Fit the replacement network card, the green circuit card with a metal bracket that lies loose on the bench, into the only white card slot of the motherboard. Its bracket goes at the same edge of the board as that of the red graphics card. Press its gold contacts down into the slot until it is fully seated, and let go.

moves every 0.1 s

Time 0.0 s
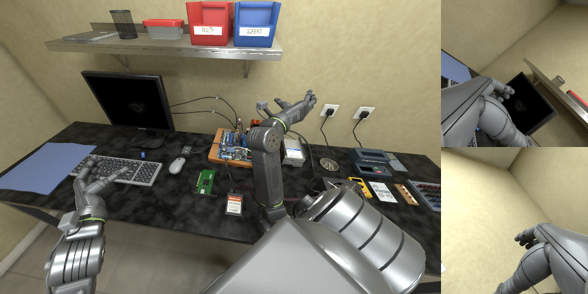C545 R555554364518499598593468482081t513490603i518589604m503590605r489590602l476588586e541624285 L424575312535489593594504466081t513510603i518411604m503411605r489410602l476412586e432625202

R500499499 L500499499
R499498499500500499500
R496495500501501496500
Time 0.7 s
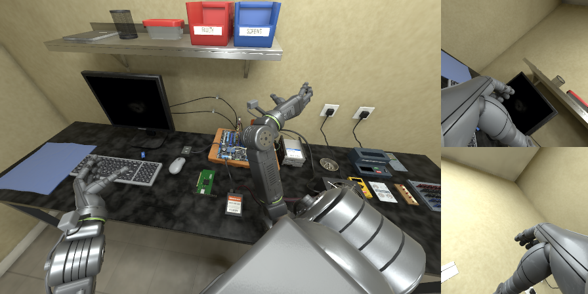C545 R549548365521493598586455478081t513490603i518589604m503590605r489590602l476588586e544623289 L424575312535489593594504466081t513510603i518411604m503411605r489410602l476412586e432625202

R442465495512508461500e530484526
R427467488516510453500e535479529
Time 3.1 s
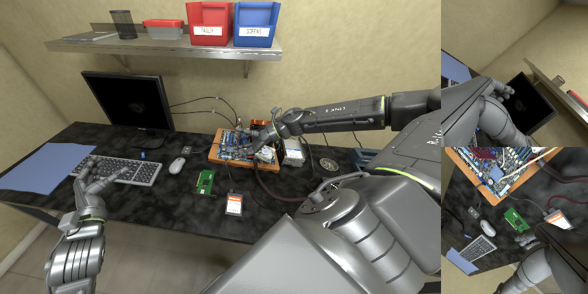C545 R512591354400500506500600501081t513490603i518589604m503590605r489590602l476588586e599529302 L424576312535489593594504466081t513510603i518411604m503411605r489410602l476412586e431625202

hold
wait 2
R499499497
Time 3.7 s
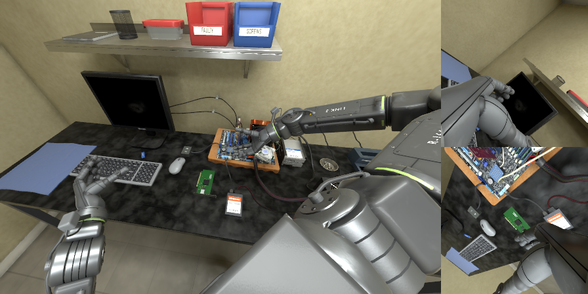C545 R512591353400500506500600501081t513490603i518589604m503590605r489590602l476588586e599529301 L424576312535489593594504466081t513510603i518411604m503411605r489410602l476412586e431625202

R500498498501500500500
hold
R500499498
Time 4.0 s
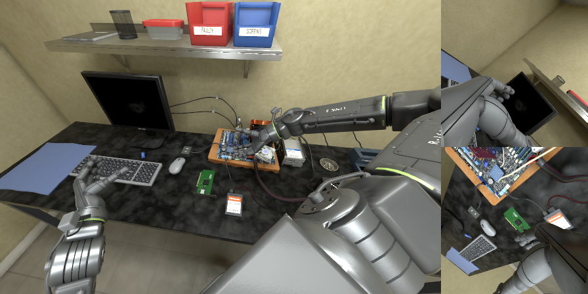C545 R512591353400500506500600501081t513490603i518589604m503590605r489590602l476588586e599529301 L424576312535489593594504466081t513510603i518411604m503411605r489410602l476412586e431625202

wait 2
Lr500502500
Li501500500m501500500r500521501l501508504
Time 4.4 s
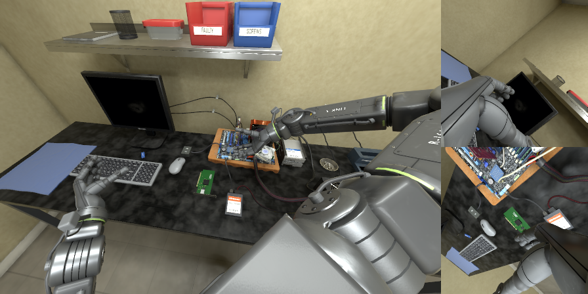C545 R512591353400500506500600501081t513490603i518589604m503590605r489590602l476588586e599529301 L424576312535489593594504466081t513510603i518411604m503411605r489410602l476412586e431625202

Li502500500r501546487l503534504
Lm502500500r502551465l506553486
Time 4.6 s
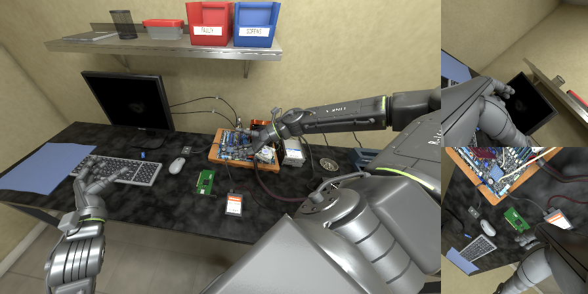C545 R512591353400500506500600501081t513490603i518589604m503590605r489590602l476588586e599529301 L424576312535489593594504466081t513510603i519411604m504411605r490432602l477423591e431625202

Lr502535454l505545465
Ll503523463
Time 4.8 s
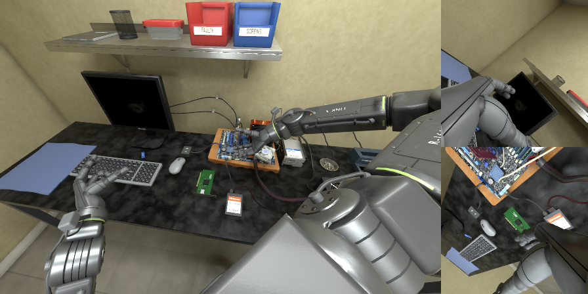C545 R512591353400500506500600501081t513490603i518589604m503590605r489590602l476588586e599529301 L424576312535489593594504466081t513510603i520411604m505411605r491465571l482464575e431625202

Lr501502488l500503477
Lr500500498l500500493
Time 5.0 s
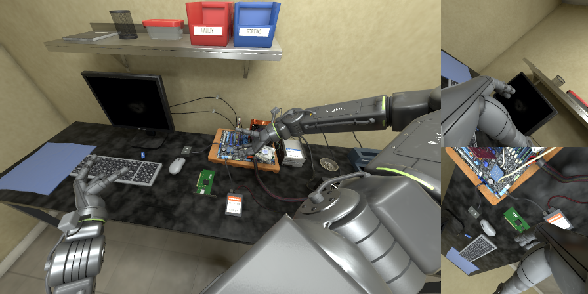C545 R512591353400500506500600501081t513490603i518589604m503590605r489590602l476588586e599529301 L424576312535489593594504466081t513511603i520411604m505411605r492467558l482468554e431625202

Lr500500498
Rr500498500 Lr500499497l500500497
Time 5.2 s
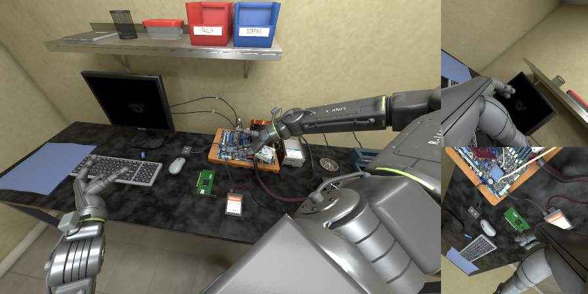C545 R512591353400500506500600501081t513490603i518589604m503590605r489590602l476588586e599529301 L424576312535489593594504466081t513511603i520411604m505411605r492467558l482468553e431625202

Ri501500500m501500500r500479500l501492504 Lr500500498
Ri502500500r501453487l503466504 Lr500500499
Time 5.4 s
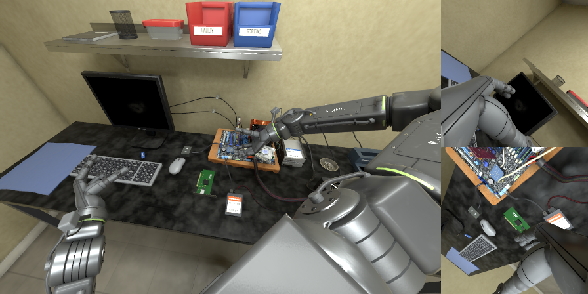C545 R512591353400500506500600501081t513490603i518589604m504590605r490585603l477587586e599529301 L424576312535489593594504466081t513511603i520411604m505411605r492466556l482468551e431625202

Rm502500500r502449465l506447486
Rr502466457l505455465
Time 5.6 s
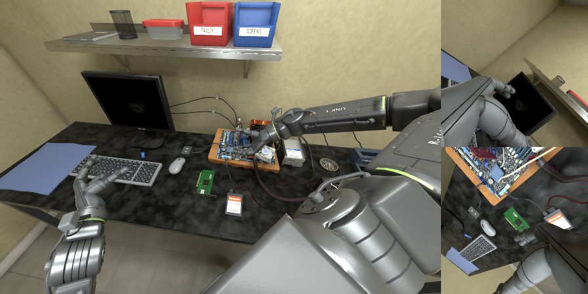C545 R512591353400500506500600501081t513490603i519589604m504590605r490545590l479555590e599529301 L424576312535489593594504466081t513511603i520411604m505411605r492467555l482468550e431625202

Rr501488469l503477463
Rl500497477
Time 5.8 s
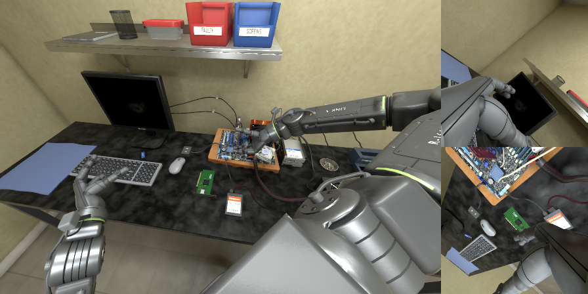C545 R512591353400500506500600501081t513490603i520589604m505590605r491534562l482532560e599529301 L424576312535489593594504466081t513511603i520411604m505411605r492467555l482468550e431625202

Rl500501491
Rt500503501i500494501m500497500r500500496l500501496 L501501499500501501500t500497501i500506501m500503500
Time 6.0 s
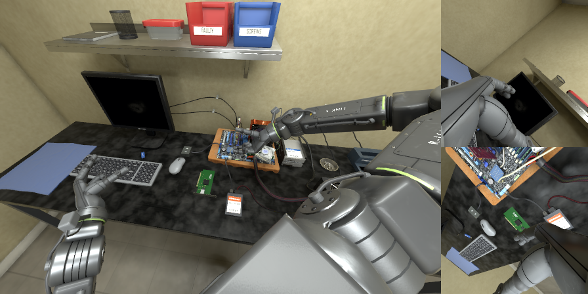C545 R512591353400500506500600501081t513489603i520589604m505590605r491533559l482533552e599529301 L424576312535489593594504466081t513511603i520411604m505411605r492467555l482468550e431625202

R501502498t500509501i500488501m500491500 L505510503498503504500t500491501i500512501m500509500
R503505498t500511501i500486501m500488500 L509520508496505508500t500489501i500514501m500512500
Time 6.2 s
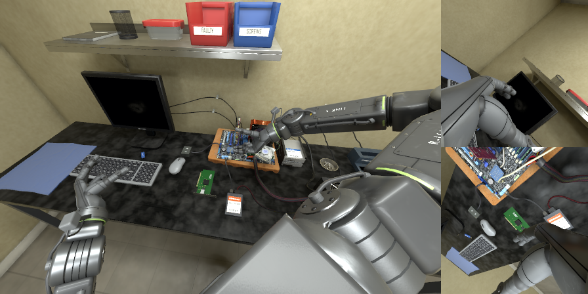C545 R512591353400500506500600501080t513492604i520583605m505586605r491534557l482533551e599529301 L425577312536490593593505465080t513508604i520417605m505414605r492467555l482468550e431625201

R504507498t500512500i500488500m500488500 L513530512495507511500t500489500i500512500m500512500
R505509498t500511500i500489500m500488500 L516537515493509514500t500489500i500511500m500512500
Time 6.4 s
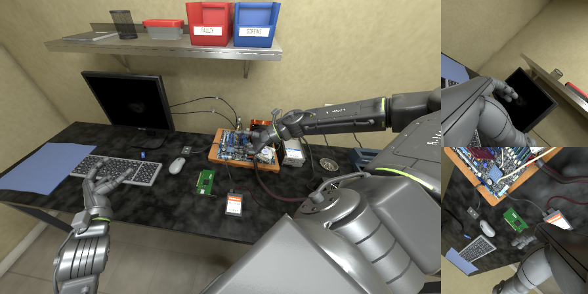C545 R513593353400500506500600501063t513500605i520574606m505578605r491534556l482533550e599530301 L427581314540495592592510461063t513500605i520426606m505422605r492467555l482468550e429625201

R505509498t500512500i500489500m500488500 L518540516492511516500t500488500i500511500m500512500
R505511498t500514500i500489500m500488500 L519541516491512517500t500486500i500511500m500512500
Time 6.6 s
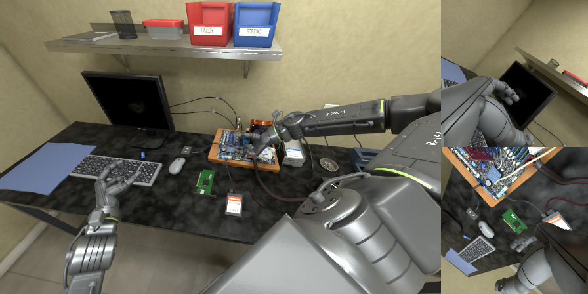C545 R514594353400500506500600501050t513507605i520568606m505571605r491534556l482533550e600531301 L430589317545503589588516455050t513493605i520432606m505429605r492467555l482468550e426624200

R505511498t500512500i500488500m500488500 L519541516491512517500t500488500i500512500m500512500e471489506
R506512498t500511500i500495500m500489500 L519540515491512517500t500489500i500506500m500511500e471488510
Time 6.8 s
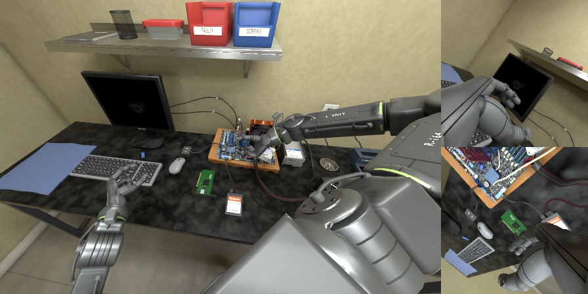C545 R515596353400500506500600501035t513515605i520561606m505564605r491534556l482533550e600532302 L434596320550512585582522448035t513485605i520439606m505437605r492467555l482468550e422622201

R506512499t500505500i500495500m500495500 L519538514491512517500t500492500i500505500m500505500e472486513
R507514498t500503500m500496500 L518536513492512517500t500497500m500504500e474485515
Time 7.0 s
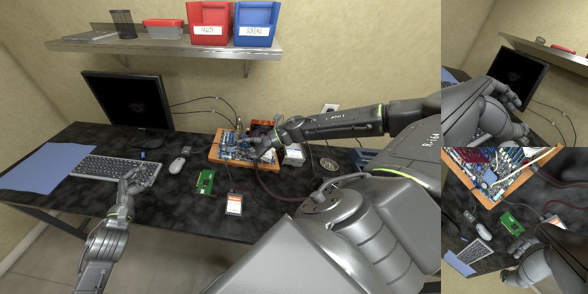C545 R516598353400500506500600501025t513520605i520558606m505558605r491534556l482533550e600533302 L438603323555522581576527441025t513480605i520442606m505442605r492467555l482468550e417620203

R506515498m500499500 L518535513492512517500m500501500e475484518
R506516498t501510497i500494498m500494498r500500498l501500499 L518534512491512517500t500493498i500505498m500506498r500499499l501499499e476483521
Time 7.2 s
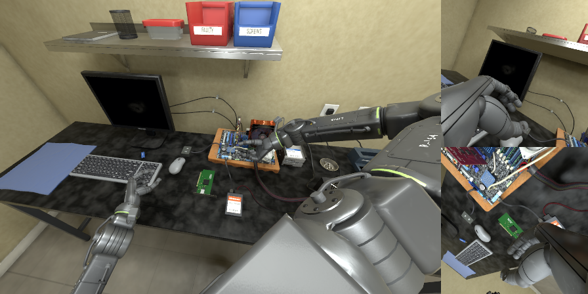C545 R517601353400500506500600501023t513521605i520556606m505557605r491534556l482533550e600534302 L441610325557531576569532435023t513479605i520444606m505443605r492467555l482468550e413617206

R506516498t500502500i500499500m500499500r500500499l501500500 L519533511491511517500t500498500i500501500m500501500r500499500l501500500e477482523
R506516498t500507498i500497499m500497499l500500499 L519531510491511517500i500499500e479481525
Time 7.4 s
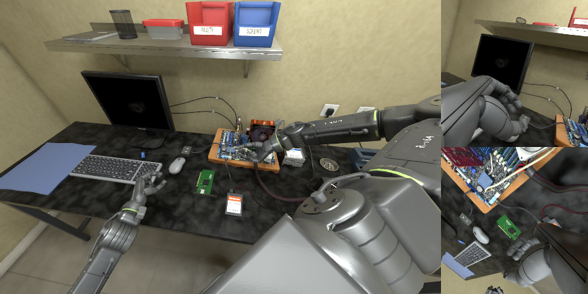C545 R518604353400500506500600501015t513526603i520553605m505554604r491534555l482533550e600536302 L444616327559541570561535429016t513475604i520447605m505446604r492466555l482467549e410615209

R505516498t499497501i500503501m500502501r500500501l500500501 L519530510491512517500r500500501
R504517498 L519529509491512517500
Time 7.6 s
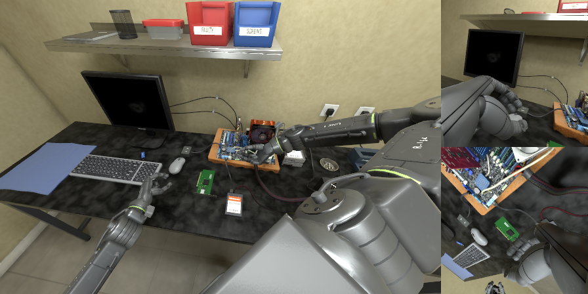C545 R519607353400500506500600501015t513526603i520553605m505554605r491533555l482533550e600537303 L448622329558550564552537423020t513477604i520444605m505445605r492466555l482468550e407612214

R502517499 L518527508491512517500
R500517499 L518526507491512517500
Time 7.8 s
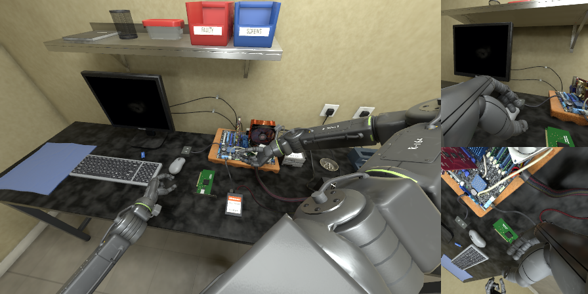C545 R519610353400500506500600501020t512524604i520556605m505556605r491533556l482533550e600539304 L451627331557559557543538418020t513477605i520444605m505444605r492466556l482468550e404608218

R498515499 L518524506491512517500
R497514498 L519524506491512517500
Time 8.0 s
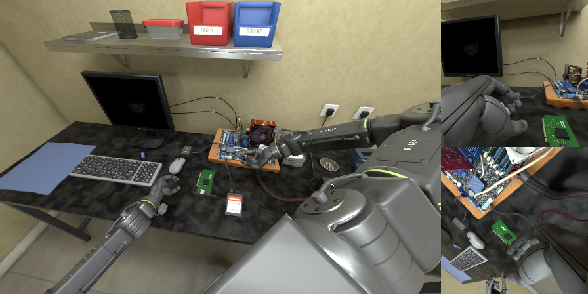C545 R519613353400500506500600501020t512523604i520556606m505556605r491533556l482533551e600541305 L454632332555568550533537413020t513477605i520444605m505444605r492466556l482468550e402605224

R495512498 L518522504491512517500
R492511498 L518521504492512517500
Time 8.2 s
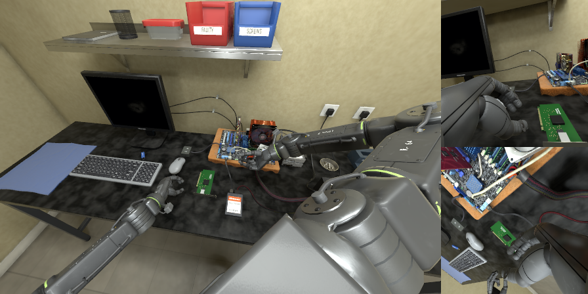C545 R519615353400500506500600501020t512523604i520556606m505556605r491533556l482533551e600543305 L457636333551575542523535409020t513477605i520444605m505444605r492466556l482468550e401601230

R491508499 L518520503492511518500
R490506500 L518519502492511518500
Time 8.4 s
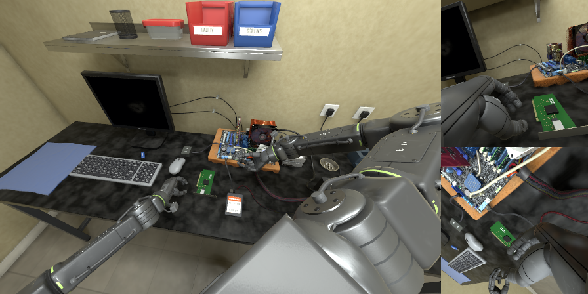C545 R517617353400500506500600501020t512523604i520556606m505556605r491533556l482533551e599544307 L460640333545582535513533406020t513477605i520444605m505444605r492466556l482468550e401597235

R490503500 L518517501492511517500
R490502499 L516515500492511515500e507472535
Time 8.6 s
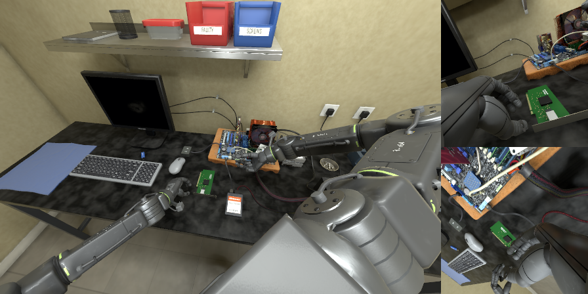C545 R515618353400500506500600501020t512523604i520556606m505556605r491533556l482533551e599546307 L463644333538588529504529404020t513477605i520444605m505444605r492466556l482468550e403593241

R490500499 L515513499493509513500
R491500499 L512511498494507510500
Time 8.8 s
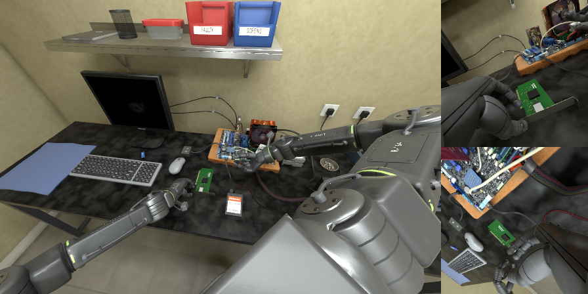C545 R514618353400500506500600501020t512523604i520556606m505556605r491533556l482533551e598546308 L466646333533592522496525403020t513477605i520444605m505444605r492466556l482468550e404588246

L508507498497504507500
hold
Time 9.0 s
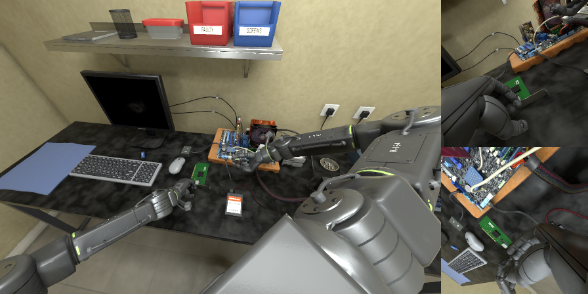C545 R512618353400500506500600501020t512523604i520556606m505556605r491533556l482533551e598547308 L467648333529594519492522403020t513477605i520444605m505444605r492466556l482468550e405586249

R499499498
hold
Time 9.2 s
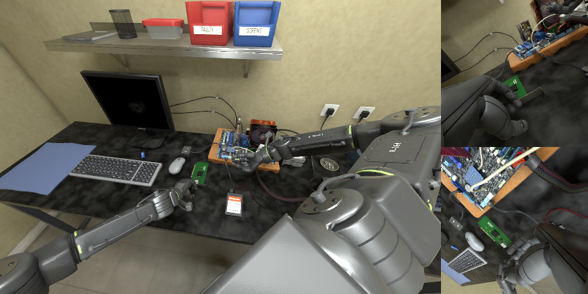C545 R512618353400500506500600501020t512523604i520556606m505556605r491533556l482533551e598547308 L467648333527594519491522403020t513477605i520444605m505444605r492466556l482468550e405586249

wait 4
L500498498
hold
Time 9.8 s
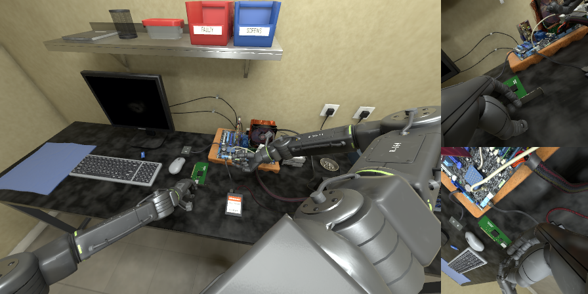C545 R512618353400500506500600501020t512523604i520556606m505556605r491533556l482533551e598547308 L467648333528594519491522403020t513477605i520444605m505444605r492466556l482468550e405586249

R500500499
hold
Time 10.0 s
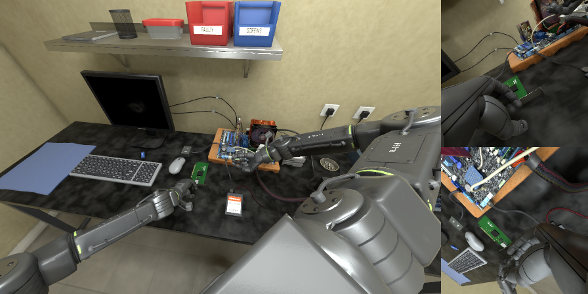C545 R512618353400500506500600501020t512523604i520556606m505556605r491533556l482533551e598547308 L467648333528594519491522403020t513477605i520444605m505444605r492466556l482468550e405586249

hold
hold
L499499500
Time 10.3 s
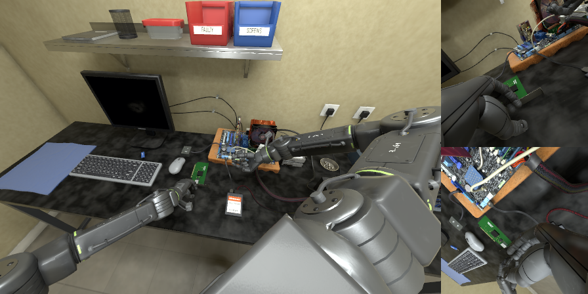C545 R512618353400500506500600501020t512523604i520556606m505556605r491533556l482533551e598547308 L467648333528594519491522403020t513477605i520444605m505444605r492466556l482468550e405586249

L494499507
L489499516500499500500
